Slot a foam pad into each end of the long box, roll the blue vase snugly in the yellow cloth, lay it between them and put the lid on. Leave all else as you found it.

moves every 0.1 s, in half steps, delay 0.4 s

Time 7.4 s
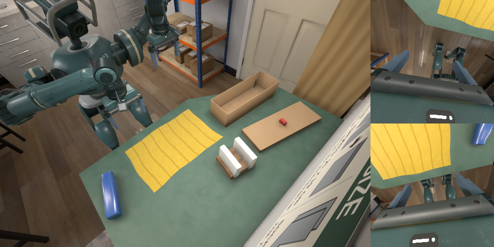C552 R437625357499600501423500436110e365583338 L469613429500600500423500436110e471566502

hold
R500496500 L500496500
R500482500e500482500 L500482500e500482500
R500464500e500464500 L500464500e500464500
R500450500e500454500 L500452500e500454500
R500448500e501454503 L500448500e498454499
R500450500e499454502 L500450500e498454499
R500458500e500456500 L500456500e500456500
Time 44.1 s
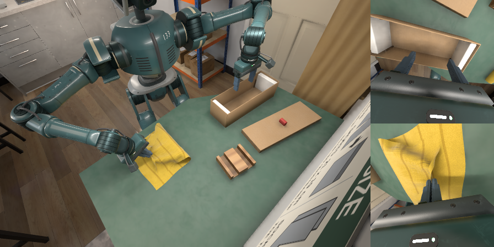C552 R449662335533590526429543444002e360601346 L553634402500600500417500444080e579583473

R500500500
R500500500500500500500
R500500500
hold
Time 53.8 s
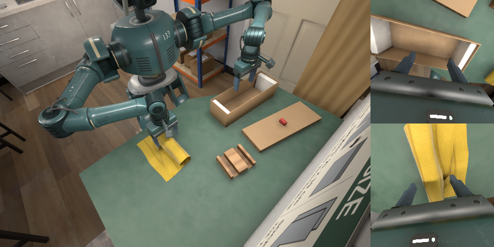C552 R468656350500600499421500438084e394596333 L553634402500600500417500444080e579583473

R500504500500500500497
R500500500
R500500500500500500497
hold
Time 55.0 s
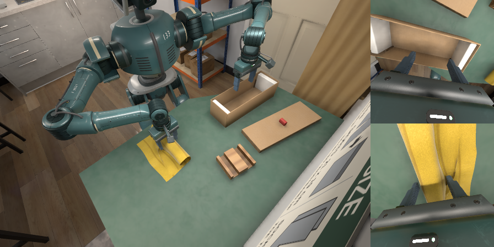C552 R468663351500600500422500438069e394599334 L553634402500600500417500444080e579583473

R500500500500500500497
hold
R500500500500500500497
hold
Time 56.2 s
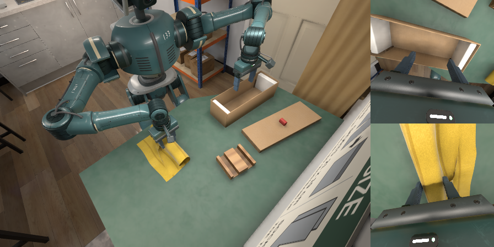C552 R468663351500600500422500438051e394599334 L553634402500600500417500444080e579583473

R500500500503500499500
R501498503507500490500
R505498504517500480500
R508496509527500469500
R512496510532500460500
R513496513536500453500
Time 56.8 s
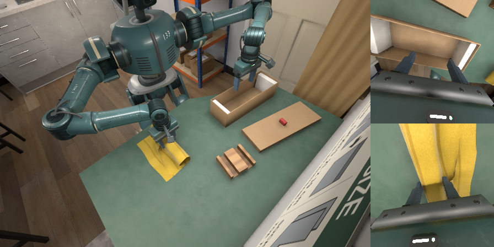C552 R468663351501600501422501438050e394599334 L553634402500600500417500444080e579583473

R513496511541500450500
R510500507542500448500
R505502504539500450500
R499504497535500457500
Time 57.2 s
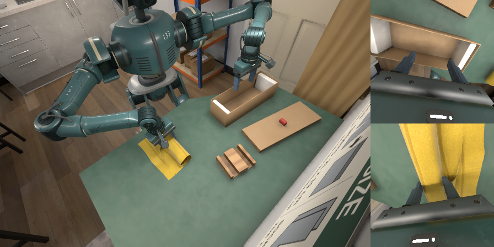C552 R469663352521596518425528440050e382604336 L553634402500600500417500444080e579583473

R494506494528500465500
R494508494521500473500
R495508496514500481504
R498506499507500490500
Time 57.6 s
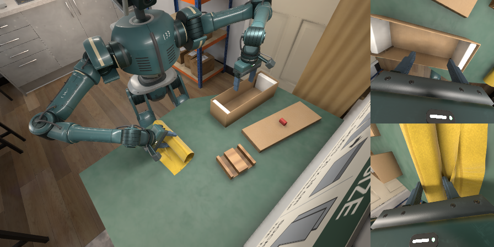C552 R472663354554572543443569455050e368613343 L553634402500600500417500444080e579583473

R497508501501500498500
R496508499492498512500
R491506495483498522500
R481504488479500525500
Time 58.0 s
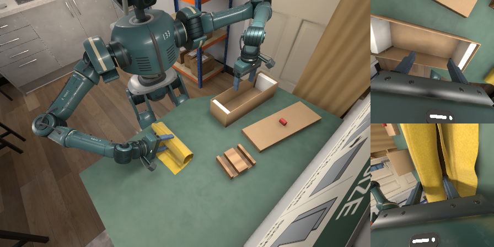C552 R470663352568551553460586469053e363619347 L553634402500600500417500444080e579583473

R473502481479500525500
R471498478481500526500e499466491
R473494479481498526530e501466490 Le499492502
R483484486479498525500e511468487
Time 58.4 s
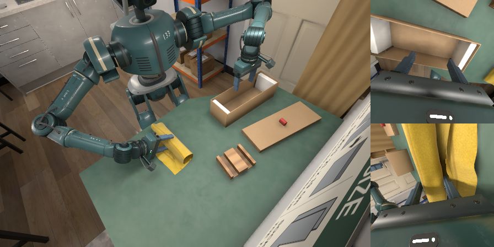C552 R470663352565557551456582465053e363617347 L553634402500600500417500444080e579583473

R495476496478498529500
R506474506472500535500
R513476511466500542500
R517482512463500545500
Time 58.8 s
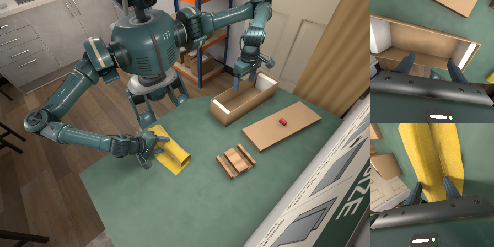C552 R464663347553574542442567454055e363611345 L553634402500600500417500444080e579583473

R519486512464500545500
R519488514468502540500
R513490511473502531500
R506494506486500519500
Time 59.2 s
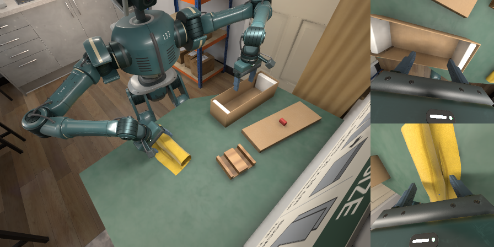C552 R464658348531592525428540443084e372604340 L553634402500600500417500444080e579583473

hold
R500500500500500500500
hold
R500502500
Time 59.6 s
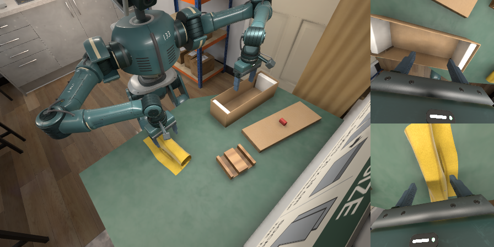C552 R468655351503600502421503438084e392597334 L553634402500600500417500444080e579583473

R498508499
R498518499
R496530499
R497538497e494510500
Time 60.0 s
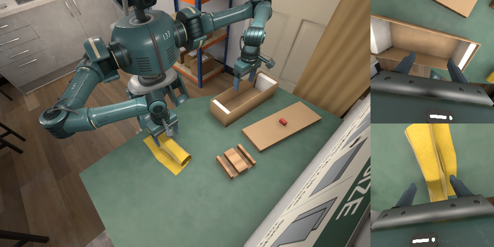C552 R468655351500600500421500438084e394597333 L553634402500600500417500444080e579583473

R497532497
R499522497500500500497
R498512499
R498504499500500500497
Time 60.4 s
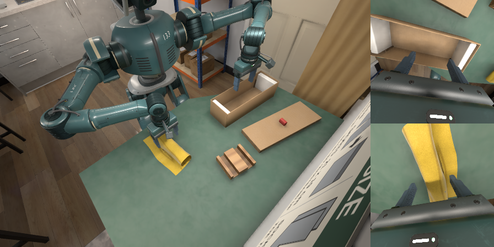C552 R468658351500600500422500438084e394599334 L553634402500600500417500444080e579583473

R500500500
R500500500500500500497
hold
R500500500500500500497
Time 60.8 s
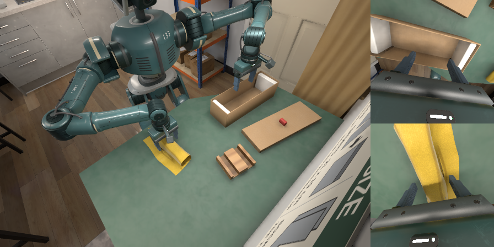C552 R467663350500600500422500438081e394600334 L553634402500600500417500444080e579582473

hold
R500500500500500500497
hold
R500500500500500500497
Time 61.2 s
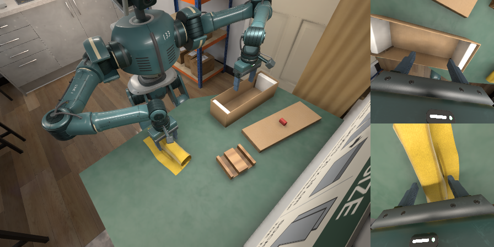C552 R467663350500600500422500438075e393600334 L553634402500600500417500444080e579582473

hold
R500500500500500500497
hold
R500500500500500500497
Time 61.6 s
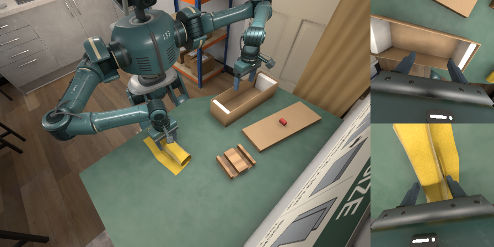C552 R467663350500600500422500438069e393600334 L553634402500600500417500444080e579582473

hold
R500500500500500500497
hold
R500500500500500500497
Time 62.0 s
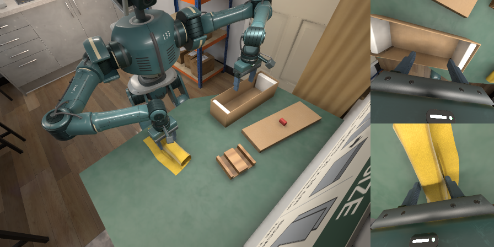C552 R467663350500600500422500438063e393600334 L553634402500600500417500444080e579582473

hold
R500500500500500500497
hold
R500500500500500500497
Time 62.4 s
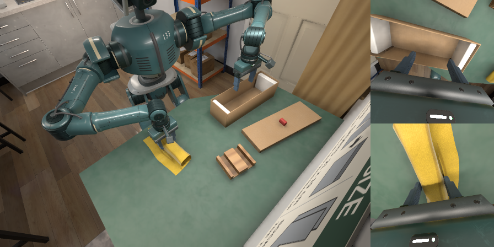C552 R467663350500600500422500438057e393600334 L553634402500600500417500444080e579582473

hold
R500500500500500500497
hold
R500500500503500499500
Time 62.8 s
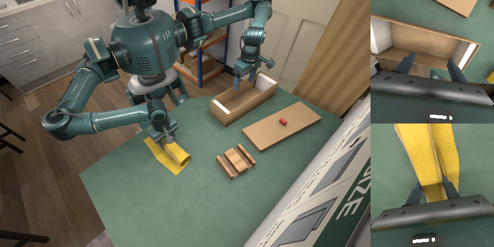C552 R467663350500600500422500438051e393600334 L553634402500600500417500444080e579582473

R504498501507500490500
R507496504517500480500
R510496509527500469500
R512496510532500460500
R513496513536500453500
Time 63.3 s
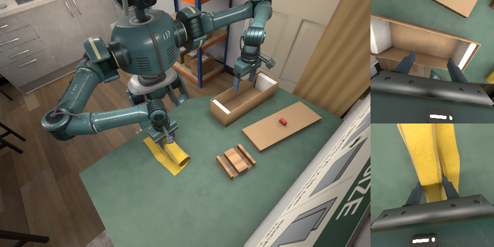C552 R467663350501600501422502438050e393600334 L553634402500600500417500444080e579582473

R513496513539500450500
R510498507541500450500
R505502504539500450500
R499504497536500455500
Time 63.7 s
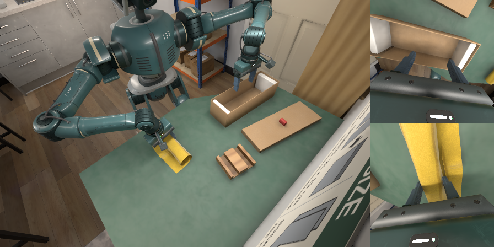C552 R469663352526594521426533441050e382605336 L553634402500600500417500444080e579582473

R494506494529500463500
R494506494521500473500
R495506496514500481504
hold
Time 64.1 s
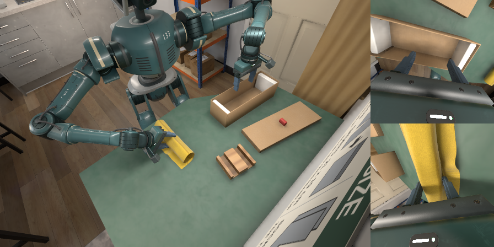C552 R471663353557569545446572457050e368613343 L553634402500600500417500444080e579582473

hold
R496506499492498512500
R491504495483498522500
R483504488479500525500
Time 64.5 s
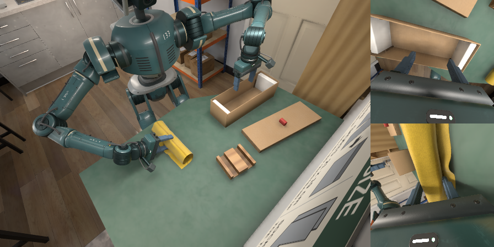C552 R470663352569549553461587470052e363619348 L553634402500600500417500444080e579582473

R474500481479500525500
R471498478482500524500
R473496479482500524530e501468492
R483486488481498526500
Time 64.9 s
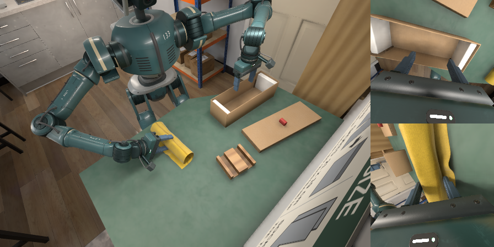C552 R469663351563559550454581463054e363618347 L553634402500600500417500444080e579583473

R496476499478498529500
R506474506471500537500
R512476508465500543500
R517480512462500547500
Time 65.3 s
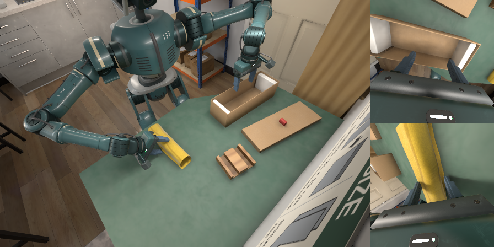C552 R463662346552575540441566453062e362612346 L553634402500600500417500444080e579582473

R519484514462500547500
R519488514468500540500e601462472
R513492511476500530500e583464483
R507494504486500517500e548482494
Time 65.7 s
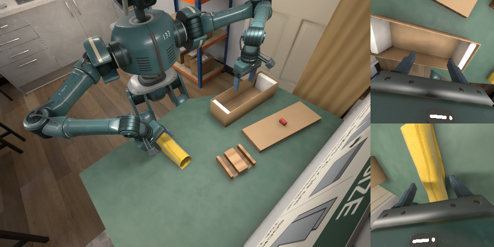C552 R464657348527594522427535442084e371605340 L553634402500600500417500444080e579582473

hold
hold
hold
R500508500
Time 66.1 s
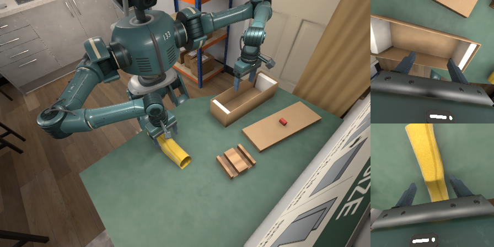C552 R468655350501600501422501438084e392597334 L553634402500600501417500444080e579583473

R498518499
R497530497
R497538497
R497534497
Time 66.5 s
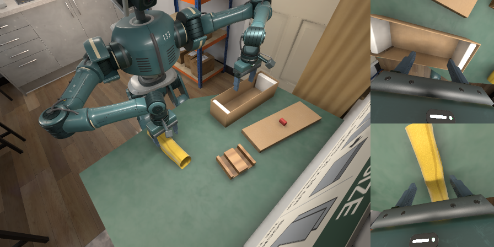C552 R468655350500600500422500438084e394597333 L553634402500600500417500444080e579583473

R496522499500502500497
R498510499
R500504500500500500497
hold
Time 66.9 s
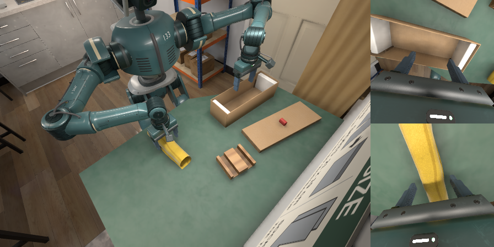C552 R467661350500600501422500438084e393600334 L553634402500600500417500444080e579583473

R500500500500500500497
hold
R500498500500500500497
hold
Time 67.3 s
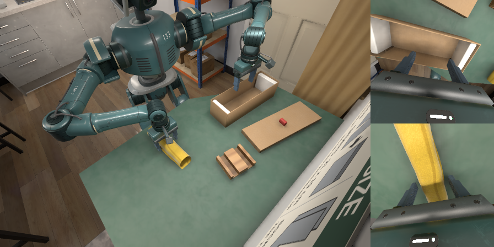C552 R467663350500600501421500438078e393601334 L553634402500600500417500444080e579583473

R500500500498500499497
hold
R500500500500500500497
hold
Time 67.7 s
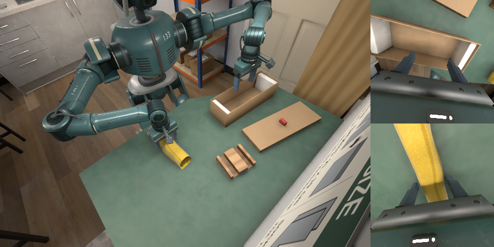C552 R467663350500600501421500438072e393601334 L553634402500600500417500444080e579583473

R500500500500500500497
hold
R500500500500500500497
hold
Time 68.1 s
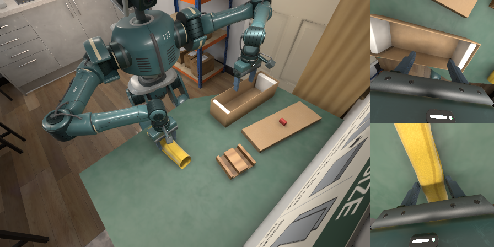C552 R467663350500600500421500438066e393601334 L553634402500600500417500444080e579583473

R500500500500500500497
hold
R500500500500500500497
hold
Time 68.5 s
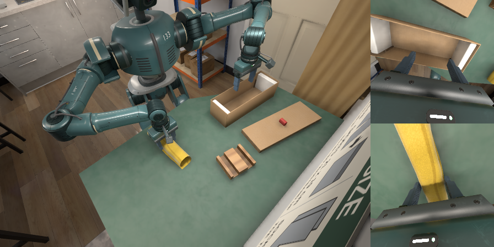C552 R467663350500600500421500438060e393601334 L553634402500600500417500444080e579583473

R500500500500500500497
hold
R500500500500500500497
hold
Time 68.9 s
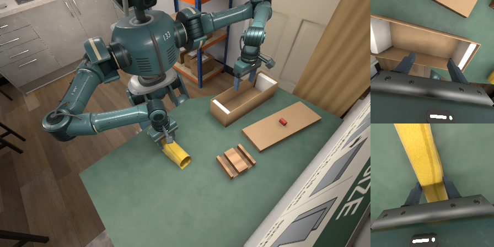C552 R467663350500600500421500438054e393601334 L553634402500600500417500444080e579583473

R500500500503500499497
R504498501507500490500
R505498504515500480500
R510498509525500468500
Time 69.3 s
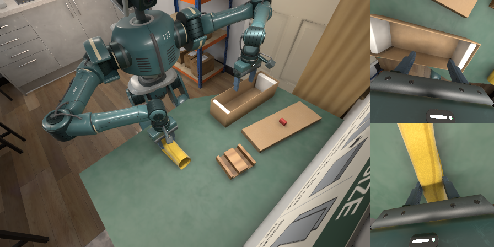C552 R467663350500600500421500438051e393601334 L553634402500600500417500444080e579583473

R513496513534500460497
R515496513537498455500
R515498513539500450500
R510500509540500448500
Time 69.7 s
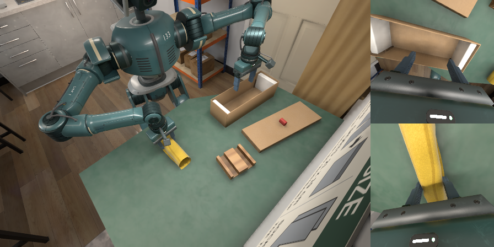C552 R468663350511599508422513439050e389603334 L553634402500600500417500444080e579583473

R505502504541500450500
R499504497535500457500
R496506494529500463500
R494506494522500471500
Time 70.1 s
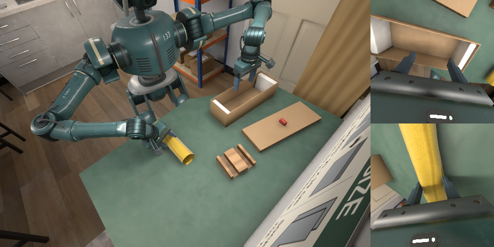C552 R471663353542584534434554448050e374610339 L553634402500600500417500444080e579583473

R495506496514500481503
hold
R499504502
R498504499491498510500e504482493
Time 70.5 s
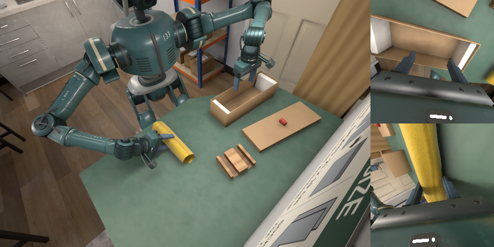C552 R470663352565557551455582465050e364618346 L553634402500600500417500444080e579583473

R493504496483498520500
R481502488479500525500
R474498483481500526500
R471496478482500524500
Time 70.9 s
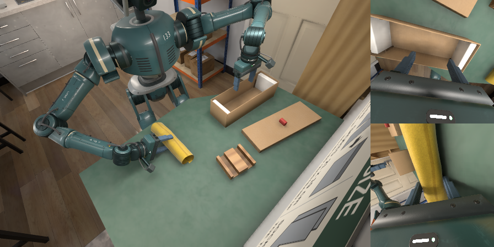C552 R470663352568550553460586469053e362621348 L553634402500600500417500444080e579583473

R473494479482500524531
R483486488481498526500
R496476499478498529500
R506474506472500535500
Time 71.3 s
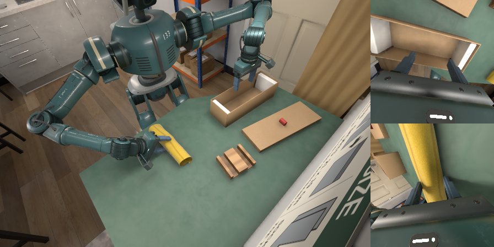C552 R466663349558568545446573458053e362614346 L553634402500600500417500444080e579582473

R512476508465500543500
R517480512462500547500e591462458
R520486515464500545500e609456461
R519490514468500540500
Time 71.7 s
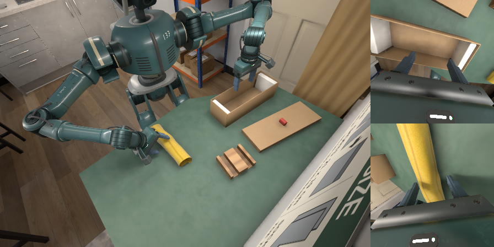C552 R463660347542584533434554448076e364609344 L553634402500600500417500444080e579582473

R513490511475500532500
R507494504486502517500
hold
R500500500500500500500
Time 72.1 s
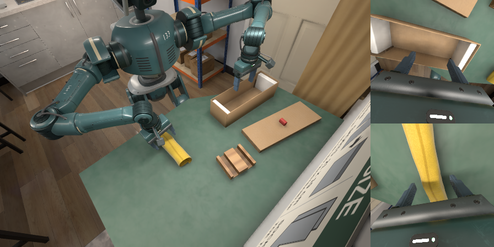C552 R467656349511599509422514438084e382601336 L553634402500600500417500444080e579583473

hold
R500502500
R500508500
R500516500
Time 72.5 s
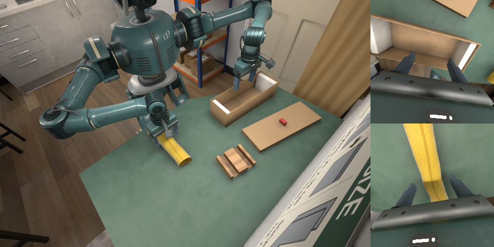C552 R468655350500600500421500439084e394598334 L553634402500600500417500444080e579583473

R498528499
R498538499500498500500
R498532499
R500522500500500500497
R500510500500500500500
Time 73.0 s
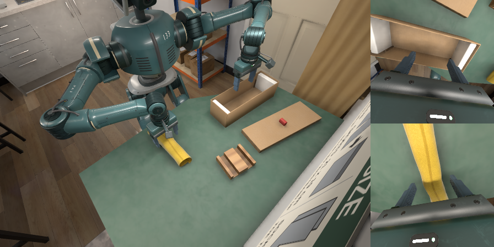C552 R468656350500600500421500438084e394598334 L553634402500600500417500444080e579583473

R499504502500500500497
hold
R500500500500500500497
hold
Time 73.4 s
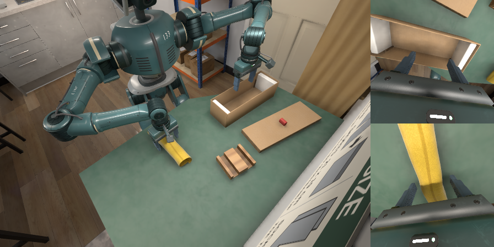C552 R468663350500600500422500438081e394602334 L553634402500600500417500444080e579583473

R500500500500500500497
hold
R500500500500500500497
hold
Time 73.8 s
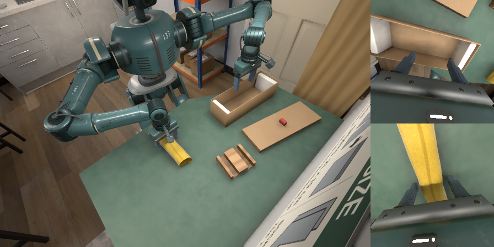C552 R468663350500600500422500438075e394602334 L553634402500600500417500444080e579583473

R500500500500500500497
hold
R500500500500500500497
hold
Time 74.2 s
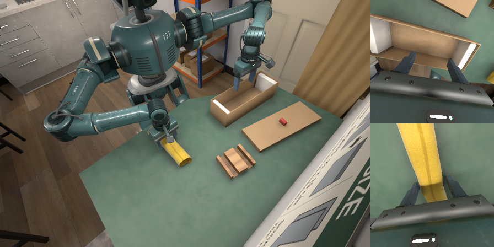C552 R468663350500600500422500438069e394602334 L553634402500600500417500444080e579583473

R500500500500500500497
hold
R500500500500500500497
hold
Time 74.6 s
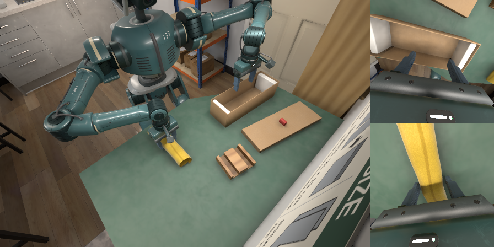C552 R468663350500600500422500438063e394602334 L553634402500600500417500444080e579583473

R500500500500500500497
hold
R500500500500500500497
hold
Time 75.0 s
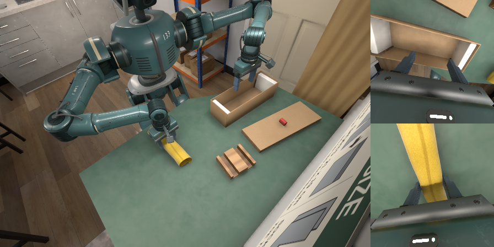C552 R468663350500600500422500438057e394602334 L553634402500600500417500444080e579583473

R500500500500500500497
hold
R500500500503500499497
R502498501509500490500
